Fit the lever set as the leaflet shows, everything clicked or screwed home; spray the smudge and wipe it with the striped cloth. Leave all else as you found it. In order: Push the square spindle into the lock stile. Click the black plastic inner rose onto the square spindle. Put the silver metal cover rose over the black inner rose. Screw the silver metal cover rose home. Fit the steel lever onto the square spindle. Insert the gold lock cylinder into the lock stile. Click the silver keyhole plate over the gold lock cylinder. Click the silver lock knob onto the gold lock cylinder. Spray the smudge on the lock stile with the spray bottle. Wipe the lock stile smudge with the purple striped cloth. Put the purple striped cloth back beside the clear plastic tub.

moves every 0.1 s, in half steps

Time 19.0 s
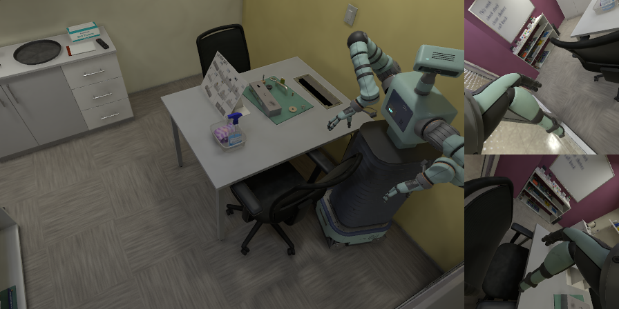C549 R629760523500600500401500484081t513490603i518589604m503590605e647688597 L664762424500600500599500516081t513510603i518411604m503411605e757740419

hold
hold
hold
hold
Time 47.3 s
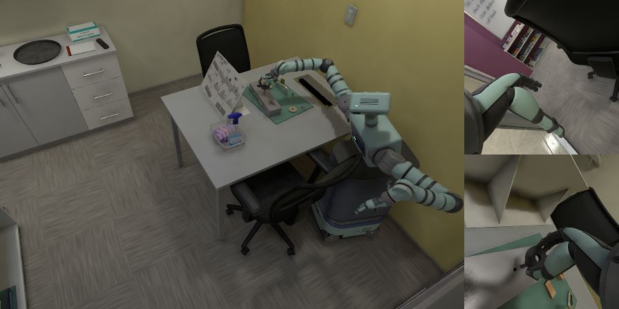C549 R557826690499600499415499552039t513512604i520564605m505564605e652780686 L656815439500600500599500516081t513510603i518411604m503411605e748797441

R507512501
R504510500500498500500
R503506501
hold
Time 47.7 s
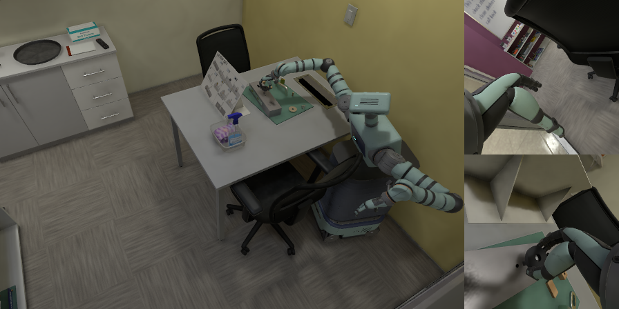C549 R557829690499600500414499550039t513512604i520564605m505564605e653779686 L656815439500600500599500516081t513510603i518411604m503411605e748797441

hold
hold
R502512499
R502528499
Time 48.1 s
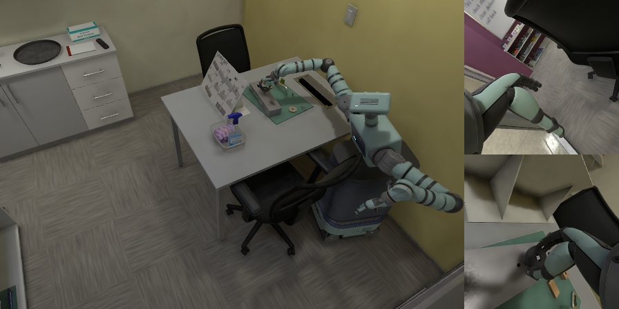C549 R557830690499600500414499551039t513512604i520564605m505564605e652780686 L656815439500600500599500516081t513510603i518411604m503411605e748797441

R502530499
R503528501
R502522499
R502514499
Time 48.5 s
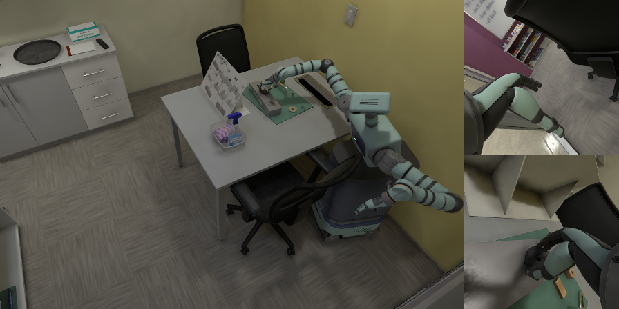C549 R557837690499600500414499551039t513512604i520564605m505564605e652781686 L656815439500600500599500516081t513510603i518411604m503411605e748797441

R502506499
hold
hold
Rt501510499i499495499m500495498
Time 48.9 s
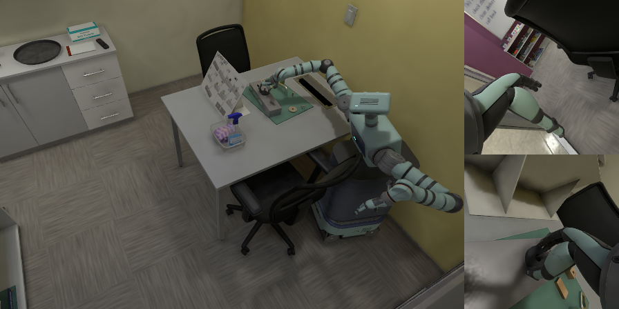C549 R557838690499600500414499551039t513512604i520564605m505564605e651781686 L656815439500600500599500516081t513510603i518411604m503411605e748797441

Rt500503500i500498500m500498500
R503494501t500499500i500501500m500501500
Rt500499500i500501500m500501500
R504488500t500498500i500502500m500502500
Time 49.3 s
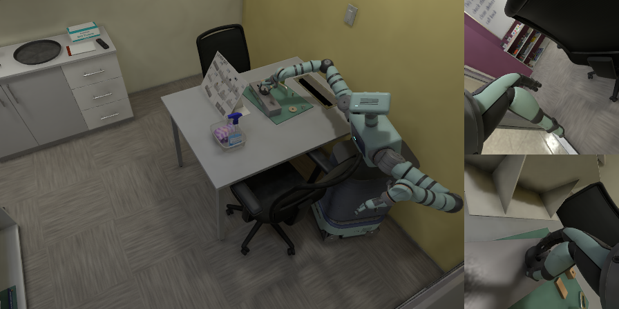C549 R557838690499600500414499551043t512510604i520565605m505565606e652781686 L656815439500600500599500516081t513510603i518411604m503411605e748797441

R504480500501500497500t500503500i500499500m500498500
R503484501t501508500i500496500m500496499
R500490500t501513499i499493499m500493498
Rt501514498i499493499m500493498
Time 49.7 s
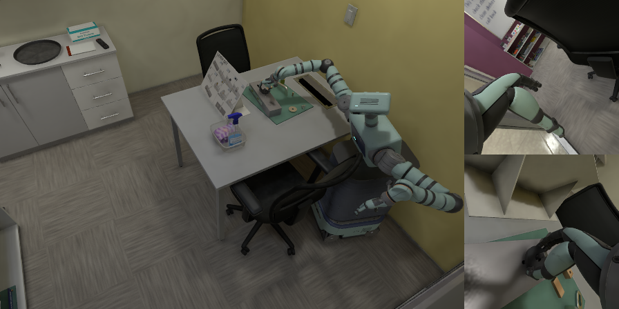C549 R557835690500600500414500551040t513512605i520564605m505564605e652781686 L656815439500600500599500516081t513510603i518411604m503411605e748797441

R503498501t500512499i499494499m500494499
Rt500509499i500496499m500495499
hold
hold
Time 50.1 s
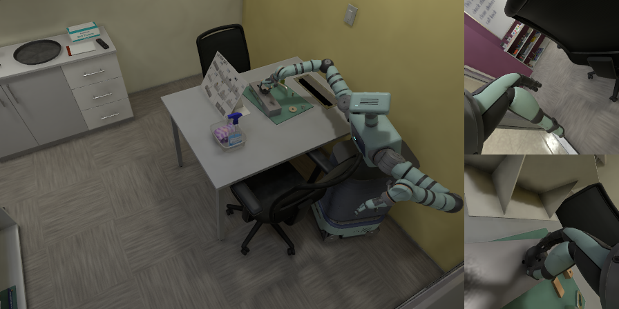C549 R558836690500600500414500551040t513512605i521564605m505564605e652781686 L656815439500600500599500516081t513510603i518411604m503411605e748797441

R502498499
R502502499
R502504499
R502506499
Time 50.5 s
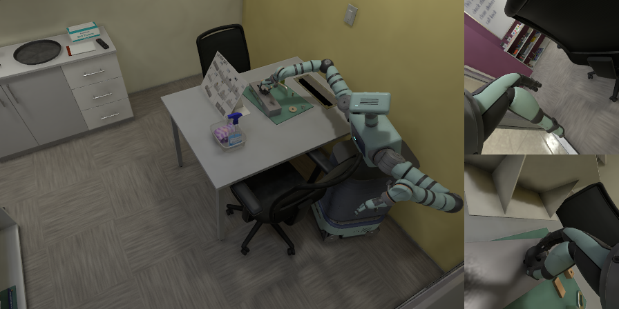C549 R558837690500600500414500551040t513512605i521564605m505564605e651781686 L656815439500600500599500516081t513510603i518411604m503411605e748797441

R502506499
R503506501
R503506501
R502506499t501511499i499495500
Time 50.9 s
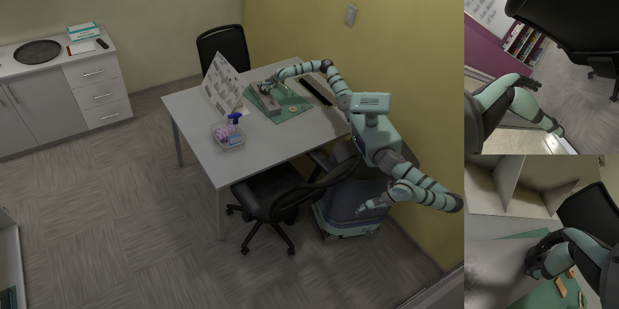C549 R558838690500600500414500551040t513512604i521564605m505564605e651781686 L656815439500600500599500516081t513510603i518411604m503411605e748797441

R502504499t501512499i499494500m500493499
Rt501513498m500493498
Rt500512498
Rt500513498
R503502501i499493499
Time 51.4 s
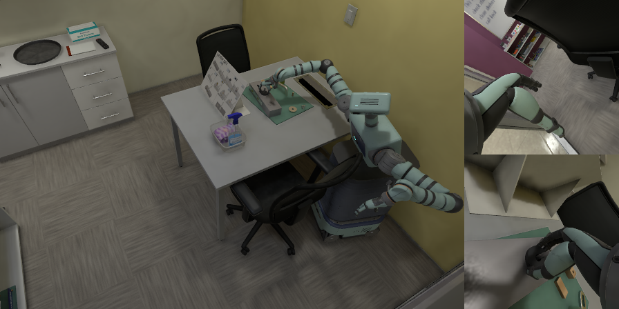C549 R557839690500600500414500551039t513512604i520564605m505564605e651782686 L656815439500600500599500516081t513510603i518411604m503411605e748797441

R503506501
R503510501
R503514501
hold
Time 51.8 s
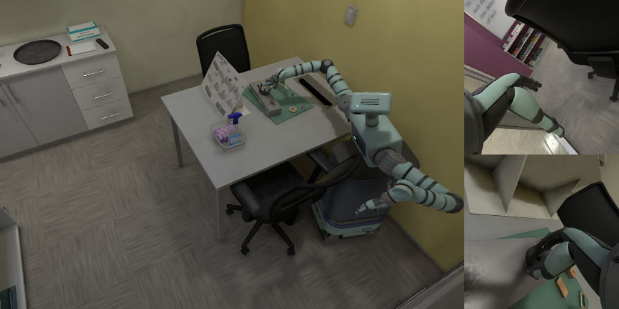C549 R558839690499600500414499551039t513513604i520565605m505565605e651782686 L656815439500600500599501516081t513510603i518411604m503411605e748797441

hold
R501518502
R501522502
R502526504
R502530504
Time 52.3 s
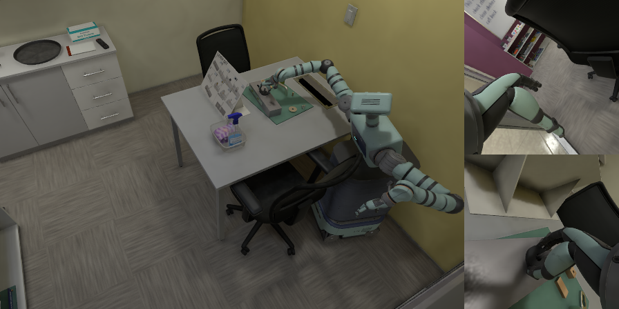C549 R558839690499600500414499551039t513513604i520565605m505565605e651782686 L657815438499600500599501516081t513510603i518411604m503411605e748797441

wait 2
R501532502
R501534502
R502536504
R502538504
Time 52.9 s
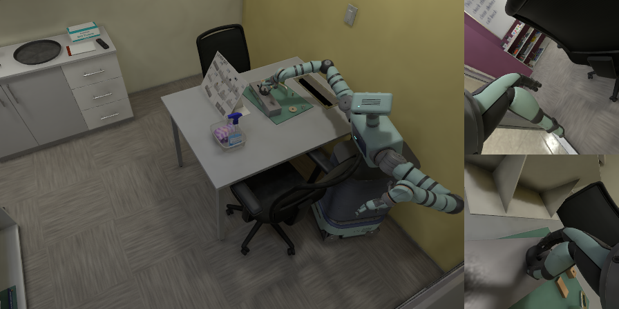C549 R558839690499600500414499551039t513513604i520565605m505565605e650782686 L657815438499600500599501516081t513510603i518411604m503411605e747797441

hold
hold
R501516502t500506500i500496500m500496500
R501498502t499500500i500499500m500499500
R501494502t500499500i500501500m500501500
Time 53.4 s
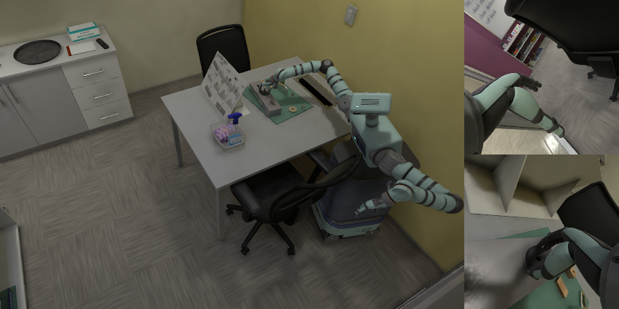C549 R558839690500600500414500551040t513513604i520565605m505565605e651782686 L656815439500600500599500516081t513510603i518411604m503411605e747797441

R504490500t500499500i500503500m500502500
R506480499t500499500i500504500m500503500
R504474498t500502500i499499500m501500500
R502480499500502500500t500507500i499496500m501497500
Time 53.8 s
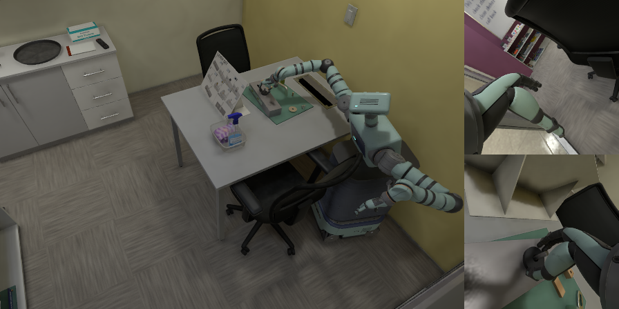C549 R558835690500600500414500551044t513511604i520567605m505567605e652781686 L656815439500600500599501516081t513510603i518411604m503411605e748797441

Rt501511499i499493499m500494499
Rt500502500i500498500m500499500
Rt500503500i500496500m500496500
Rt499502501i501496501m500496501
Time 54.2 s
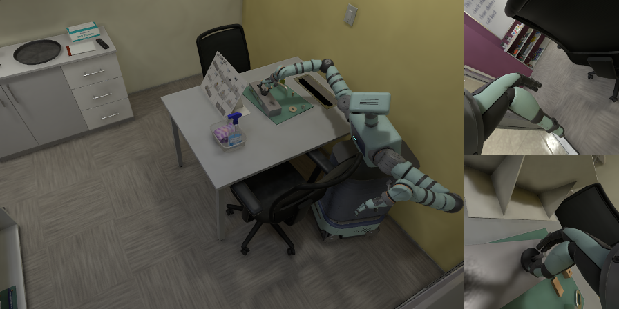C549 R558835690500600500414500551033t513517604i520563605m505564605e652781686 L656815439500600500599500516081t513510603i518411604m503411605e748797441

hold
Rt500501500i500499500m500499500
R503500501t501507499i499496499m500496499
R503504501t500501500i500500499m500499500
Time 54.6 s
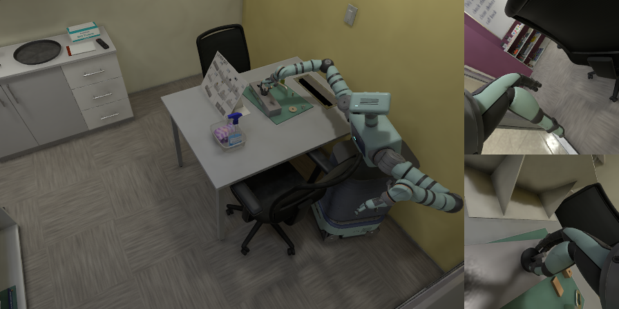C549 R558835690500600500414500551026t513520604i520558605m505560605e652781686 L656815439500600500599500516081t513510603i518411604m503411605e748797441

R502508499
R502510499i500501500
R502508499
R503510501t500499500
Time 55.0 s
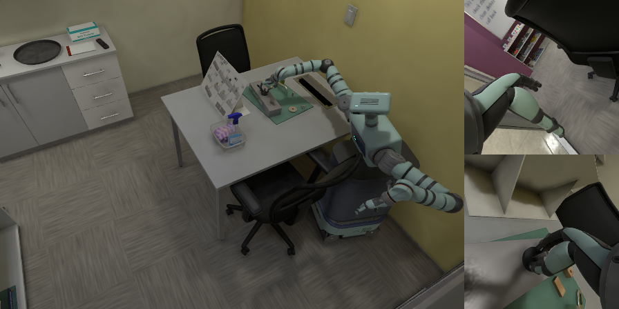C549 R558836690500600500414500551024t513521604i520558605m505559605e652781686 L656815439500600500599500516081t513510603i518411604m503411605e748797441

R501514502t500498500
hold
Rt500498500
Ri500501501
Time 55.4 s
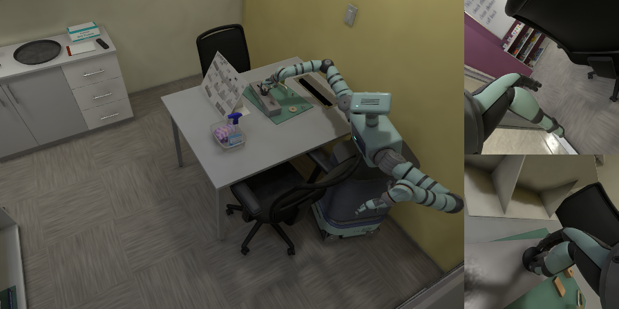C549 R558836690500600500414500551025t513521604i520558605m505558605e651781686 L656815439500600500599501516081t513510603i518411604m503411605e748797441

Rt500498501
Rt500498501i501501501
R501518502t500497501
R501522502i501502501
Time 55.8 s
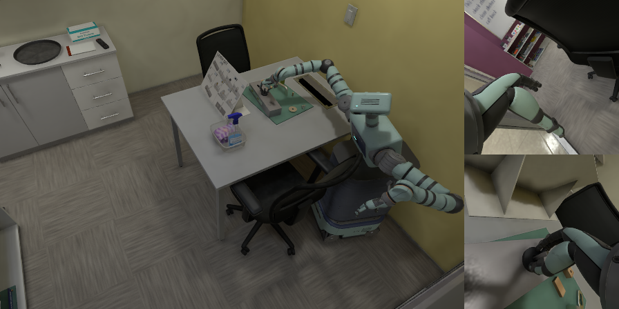C549 R558837690499600500414499551024t513521604i520558605m505558605e651781686 L656815439499600500599501516081t513510603i518411604m503411605e748797441

R503524501m500501501
R501528502
hold
Rt500496501i501502500
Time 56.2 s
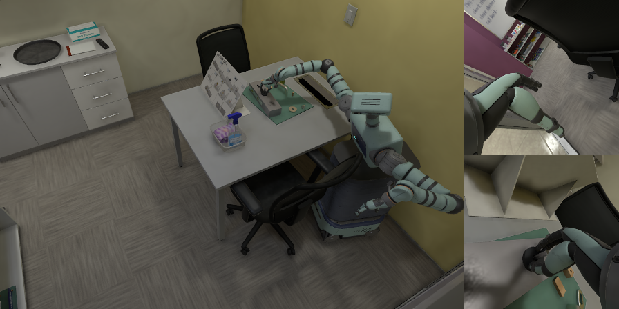C549 R558837690499600500414499552024t513522604i520558606m505559605e651782686 L657815438499600500599501516081t513510603i518411604m503411605e748797441

Rt500495501
hold
R501524502t500492501i500505500m500503501
R501498502t500485501i500512500m500510501
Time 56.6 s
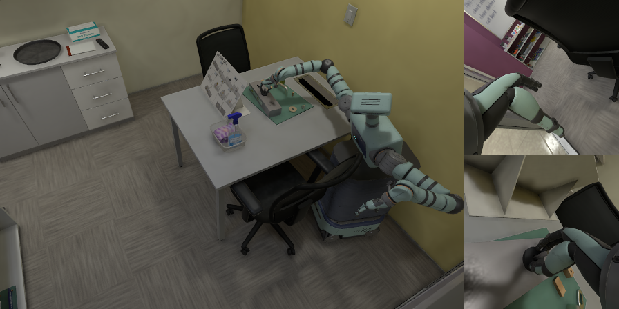C549 R558837690500600500414500551026t513520604i520559605m505559605e651782686 L656815439500600500599500516081t513510603i518411604m503411605e747797441

R501466502t501477499i500519499m501517500
R504426500500496500500t501478499i500522499m501525499
R517402494500492500500t500485499m500518499
R535402486501482502500t499493500i500508500m500509499
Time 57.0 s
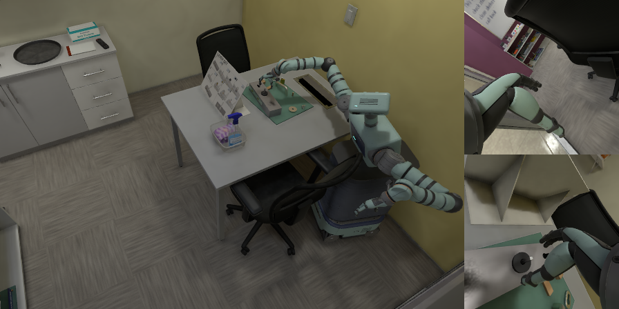C549 R560821689500600500412500547074t513496604i520582605m506583605e654778686 L656815439500600500599500516081t513510603i518411604m503411605e748797441

R551418477500472500500i500502501e549468502
R567444469500460500500t500501500m500499500
R579470462498452501500
R587494460499448498500i500499500
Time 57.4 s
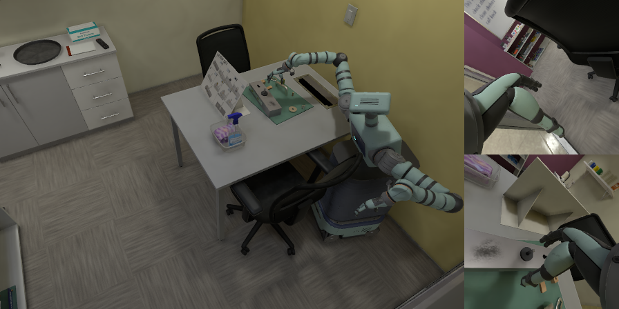C549 R575811682499600501402499517074t513496604i520583606m506583605e670769685 L656815439500600500599500516081t513510603i518411604m503411605e748797441

R589512459499446498500
R586530461497448499500
R582544463497450499500
R576554465499454498500e555526501
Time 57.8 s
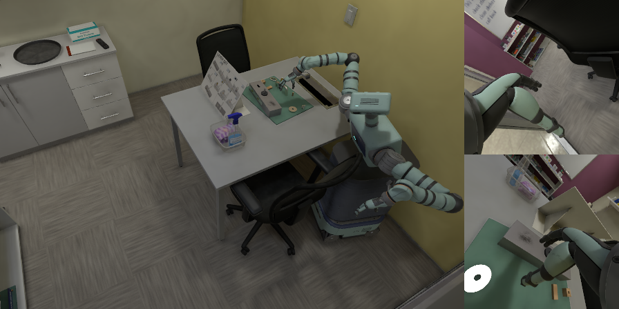C549 R593818673499600501402499479074t513496604i520583605m506583605e687768683 L656815439500600500599500516081t513510603i518411604m503411605e748797441

R571562468498458496500e546532503
R561570470498462496500
R552574474499468498500
R538570483499478498500
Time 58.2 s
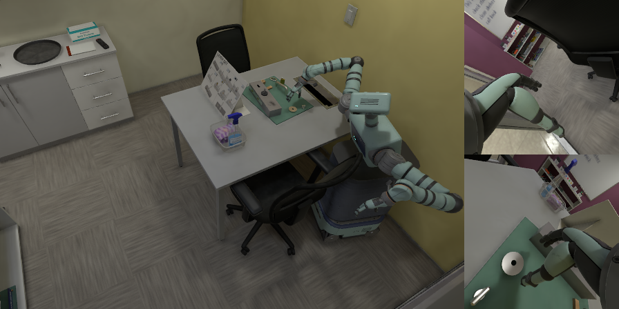C549 R606834667500600500411500454074t513496604i520583605m506583605e696774684 L656815439500600500599500516081t513510603i518411604m503411605e748797441

R524560491499486498500
R514546496
R505532498500498500500
R504516498500498500500
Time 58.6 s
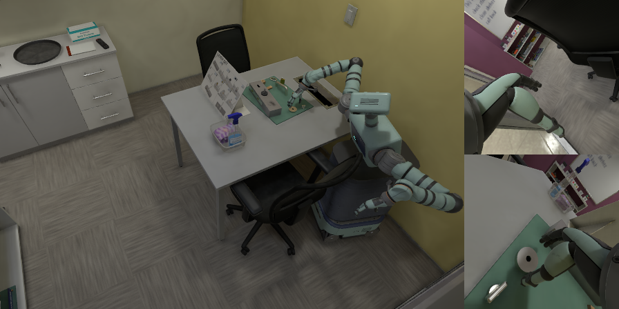C549 R608844666500600500413500450074t513496604i520583605m506583605e696776685 L656815439500600500599500516081t513510603i518411604m503411605e748797441

hold
hold
hold
hold
R494520496
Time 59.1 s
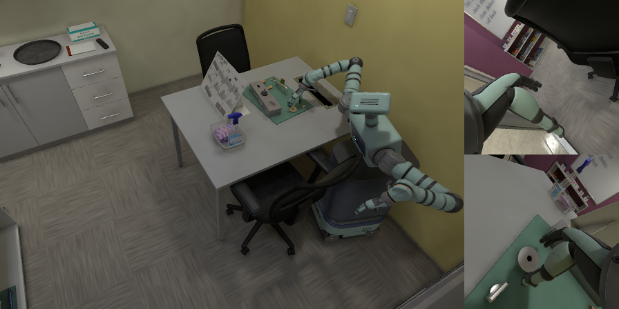C549 R608844666500600500414500450074t513496604i520583605m506583605e696776685 L656815439500600500599500516081t513510603i518411604m503411605e748797441

R489542494
R491540495
R497528499
R501514502
